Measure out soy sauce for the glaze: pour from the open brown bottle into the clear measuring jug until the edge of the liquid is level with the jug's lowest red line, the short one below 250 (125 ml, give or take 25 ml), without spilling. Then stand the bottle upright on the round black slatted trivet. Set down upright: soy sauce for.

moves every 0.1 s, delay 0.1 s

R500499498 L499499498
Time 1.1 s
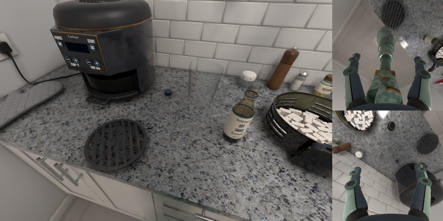C542 R547479343500600500412500452083t500451596i500549597e577430286 L467483289500600500588500548083t500550596i500451597e416451253

R501502496500501502500
R502507494499501504500
R505515489499502508500 L500500498
R508523484498504512500
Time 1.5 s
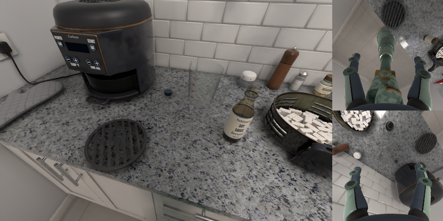C542 R548481341496600499412496453083t500450596i500549597e579432286 L466482289500600500588500548083t500550596i500451597e416451253

R511530478499507516500
R511536473500509518500e529523475
R509540468502510517500e521506468
R509542465504512515500
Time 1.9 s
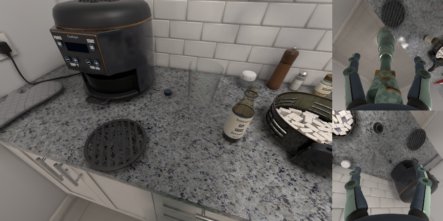C542 R552498331469595501411472464083t500450596i500549597e593442274 L467482289500600500588500548083t500550596i500451597e416451253

R508545465506513513500
R507547467509514510500
R506549469511514507500
R504550471513513505500
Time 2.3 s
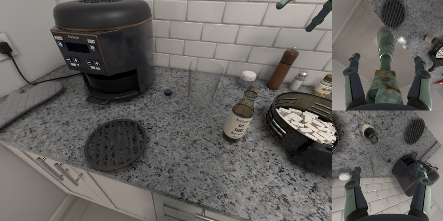C542 R555515319457589517411461476083t500450596i500549597e596441265 L466483290500600500588500548083t500550596i500451597e416451253

R501548475515512503500
R498543480516510501500e488505538
R498541483516510500500e492522539
R499546485520511498500e501548532
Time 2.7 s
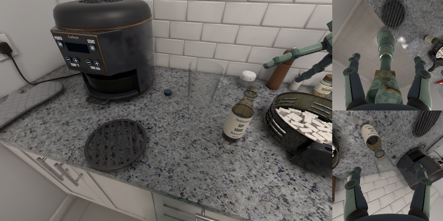C542 R554535310458580542409462483083t500450596i500549597e594442272 L466483290500600500588500548083t500550596i500451597e416451254

R499551486524511497500
R498550488527511495500
R496546490528510494500
R495540494529509493500
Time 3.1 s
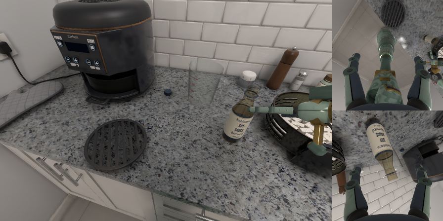C542 R554556305471562573405472486083t500450596i500549597e596469281 L467483289500600500588500548083t500550596i500451597e416451253

R495535497529507493500
R495528499528505493500
R496521501527504494500
R497514502524503494500
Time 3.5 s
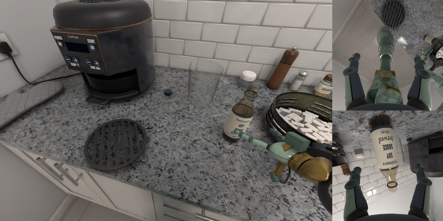C542 R553570305483529594402488486083t500450596i500549597e590500275 L466483290500600500588500548083t500550596i500451597e416451253

R498508502521502495500 L500499498
R499504502515502496500
R499501501510501497500
hold
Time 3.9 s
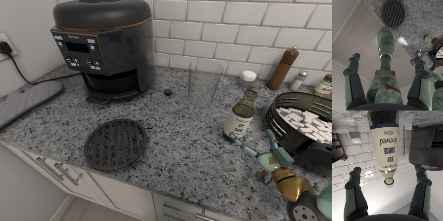C542 R552573307488503599401499488083t500450596i500549597e582513270 L466482290500600500588500548083t500550596i500451597e416451253

R500499499502500500500
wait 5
R499499498
hold
hold
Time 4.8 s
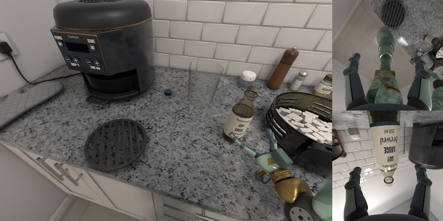C542 R552573307488500599401500488083t500450596i500549597e581515270 L466483290500600500588500548083t500550596i500451597e416451253

R500499498
hold
R500499501
R499499507
R498499515
R497499523
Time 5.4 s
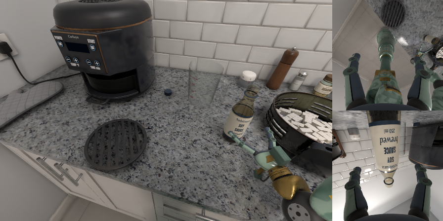C542 R552573309488500599401500488083t500450596i500549597e581515270 L466482290500600500588500548083t500550596i500451597e416451253

R496499527
R497499526
R497499522
R497498518
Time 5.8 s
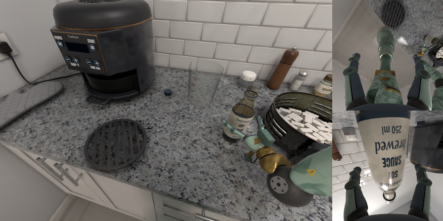C542 R551573320488500599401500488083t500450596i500549597e580514273 L466483290500600500588500548083t500550596i500451597e416451253

R497499513
R498499510
R499499506
R499499502
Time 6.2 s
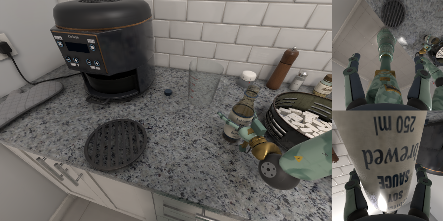C542 R550572326487500599401500487083t500450596i500549597e578514275 L466482290500600500588500548083t500550596i500451597e416451253

hold
R500499499
hold
Rt500507500i500490500
Rt500512500i500488500
Rt500511500i500489500
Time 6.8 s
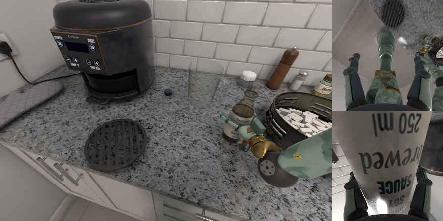C542 R550573327487500599401500487074t500456597i500541598e578514276 L466482290500600500588500548083t500550596i500451597e416451253

Rt500509499i500490499
Rt500507500i500489500
Rt500506500i500489500
Rt500505500i500488500
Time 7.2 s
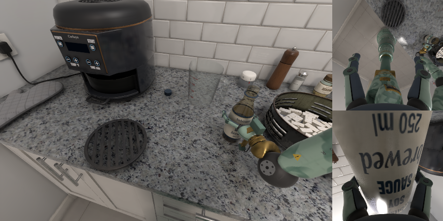C542 R550573327488500599401500488052t500467597i500530597e578514276 L466482290500600500588500548083t500550596i500451597e416451253

Rt500506500i500488500
Rt500507500i500488500
Rt500508500i500492500
Rt500505500i500500499
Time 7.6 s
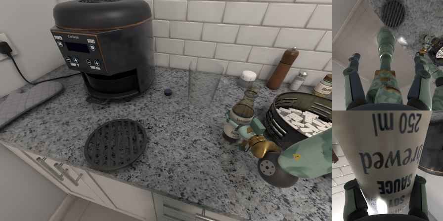C542 R550573327487500599401500487036t500473597i500520597e578514276 L466482290500600500588500548083t500550596i500451597e416451253

Rt500507499i500483494
Rt500520494i500467481
Rt500529487i500459468
Rt500528488i500465474
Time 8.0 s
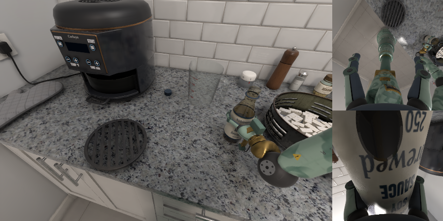C542 R550573327488500599401500488024t500477595i500512594e578514276 L466483290500600500588500548083t500550596i500451597e416451253

Rt500525490i500469478
R499496498t500523491i500470480
R499492498
R499485499
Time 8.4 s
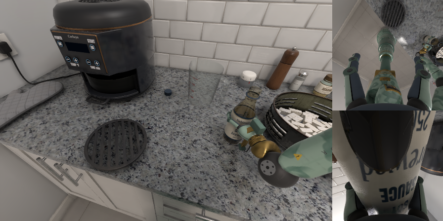C542 R550572327487500599401500487021t500479594i500511593e578514276 L466482290500600500588500548083t500550596i500451597e416451253

R499477500
R495468502500498499500
R487463506500495499500
R479465511498493504500
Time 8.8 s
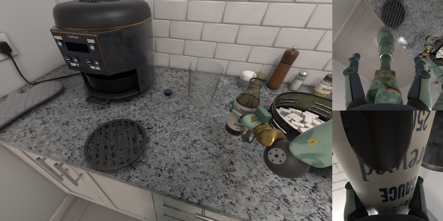C542 R548561328486500599401501486021t500479594i500511593e583508278 L466482289500600500588500548083t500550596i500451597e416451253

R473474516494492511500
R471484517491492517500
R474490516490494520500
R478493515489495520500t500524490i500470481
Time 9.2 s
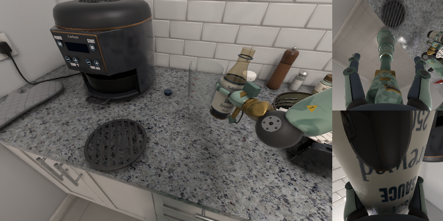C542 R537552335474505597405481476021t500479594i500511593e586501282 L466483290500600500588500548083t500550596i500451597e416451253

R479494515489496521500
R479494515489497521500e493500509
R479495516489497521500
R480495518489497521500
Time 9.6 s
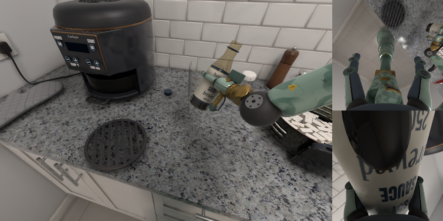C542 R528551342466511594417449476021t500479594i500511593e584501285 L466482289500600500588500548083t500550596i500451597e416451253

R480495519490497521500
R478495520490498521500
R478496522490498521500
R478496523490498520500
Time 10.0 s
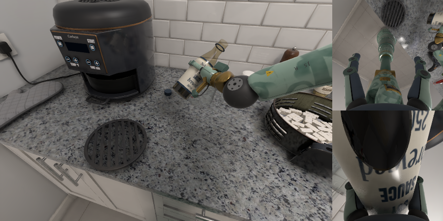C542 R519549351459513590439423483021t500479594i500511593e579503287 L466482289500600500588500548083t500550596i500451597e416451253

R480498521492499516500
R483500518493500512500
R487501513495500509500i500470482
R492500507497500505500
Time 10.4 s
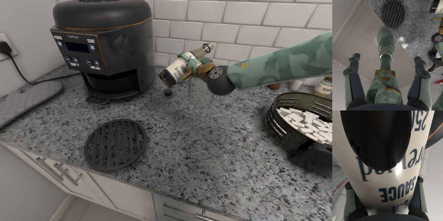C542 R511549360455513588458410492021t500479594i500511593e572507290 L466482289500600500588500548083t500550596i500451597e416451253

R497500502
hold
R500498498
hold
R499498498499500502500
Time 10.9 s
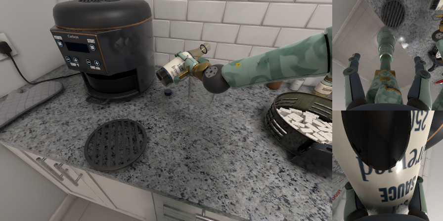C542 R509550362455513588460408493021t500479594i500511593e570508291 L467482289500600500588500548083t500550596i500451597e416451253

R499498498497500504500
R498497498495500508500e499498503
R498497497493500511500
R498497497492500513500
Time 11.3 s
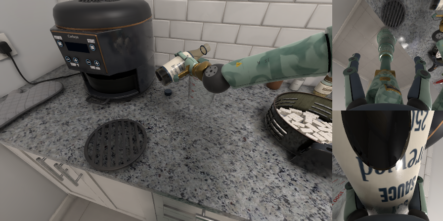C542 R509550362454514588466406497021t500479594i500511593e570508291 L467482289500600500588500548083t500550596i500451597e416451253

R499497498492500512500
R499497498494500510500t500527487i500465473
R500498498496500508500
R500499498497500505500
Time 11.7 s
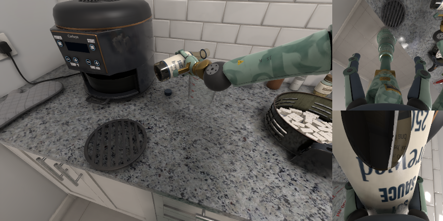C542 R508549362451514586483402507021t500479594i500511593e571508291 L467482289500600500588500548083t500550596i500451597e416451253

R500498498498500503500
R500498498498500502500
R500498499498500502500
R500498499499500502500
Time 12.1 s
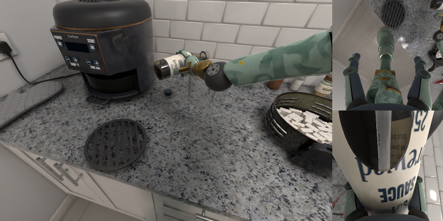C542 R509549361450515586489401511020t500479594i500510593e571508291 L467482289500600500588500548083t500550596i500451597e416451253

R499498498499500502500
R499498498499500502500
R500498498499500502500
R500498499499500501500
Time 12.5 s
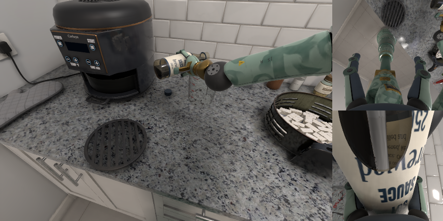C542 R508549361450514585492401512020t500479594i500510593e571508291 L467482289500600500588500548083t500550596i500451597e416451253

R500498499498500501500
R500498499498500502500
R500499498499500502500
R500499498499500502500
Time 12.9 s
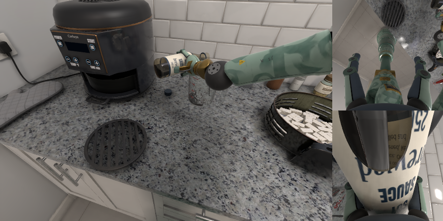C542 R509549362450515585494401514020t500479594i500510593e571508291 L467482289500600500588500548083t500550596i500451597e416451253

R500498498499500502500
R500498498499500502500
R500499499498500502500
R500499499
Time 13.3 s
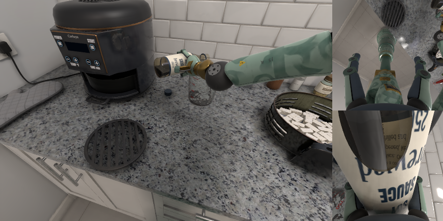C542 R509549362449514585498401515020t500479594i500510593e571508290 L467482289500600500588500548083t500550596i500451597e416451253

R500498499499500502500
R500498498499500502500
R500498498499500502500
hold
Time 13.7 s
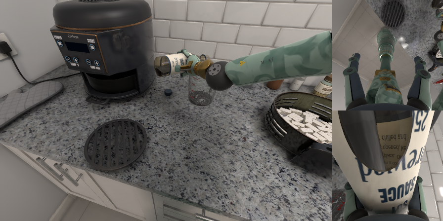C542 R509549362449514585500401517020t500479594i500510593e571508290 L467482289500600500588500548083t500550596i500451597e416451253

R500498499499500501500
hold
hold
R500498498
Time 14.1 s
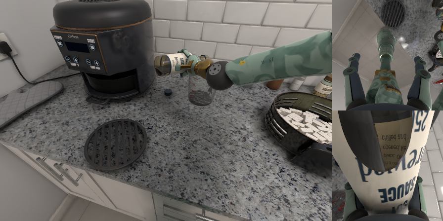C542 R509549362449514585502402518020t500479594i500510593e571508290 L467482289500600500588500548083t500550596i500451597e416451253

hold
hold
hold
hold
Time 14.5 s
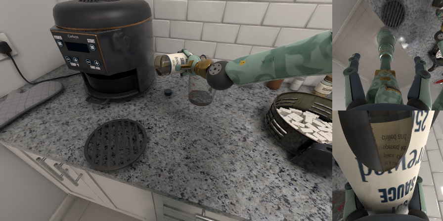C542 R509549362449514585502402518020t500479594i500510593e571508290 L467482289500600500588500548083t500550596i500451597e416451253

hold
hold
hold
hold
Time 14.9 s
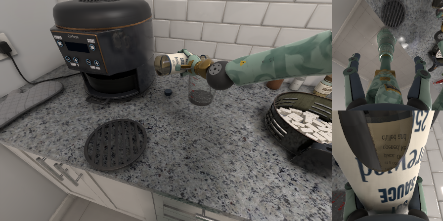C542 R509549362449514585502402518020t500479594i500510593e571508290 L467482289500600500588500548083t500550596i500451597e416451253

hold
R499498498501500499500
R499499498503500495500
R498499498505500491500
